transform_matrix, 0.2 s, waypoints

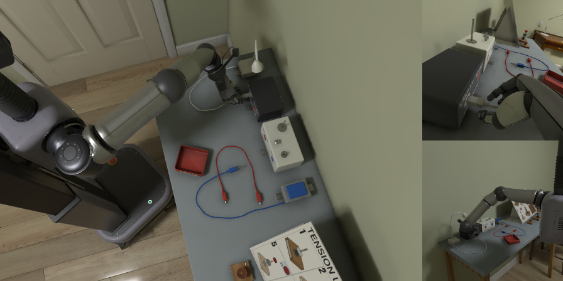R 575 -244 42, 43 -38 -82, -67 -75 0, 12, tips 13 22 104, 13 56 105, 5 37 61, -8 34 55. Base. Camera 166 -579 1154, 19 25 -95, 71 -70 -4
matrix: 0.610 -0.666 0.429 0.575 -0.545 -0.746 -0.383 -0.244 0.575 0.000 -0.818 0.042; gripper: 0.012; thumb: 0.013 0.022 0.104; index: 0.013 0.056 0.105; middle: 0.005 0.037 0.061; ring: -0.008 0.034 0.055
base: 0.000 0.000 0.000

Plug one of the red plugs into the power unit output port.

matrix: 0.611 -0.666 0.428 0.574 -0.545 -0.746 -0.383 -0.243 0.574 0.000 -0.819 0.042; gripper: 0.013; index: 0.012 0.057 0.105
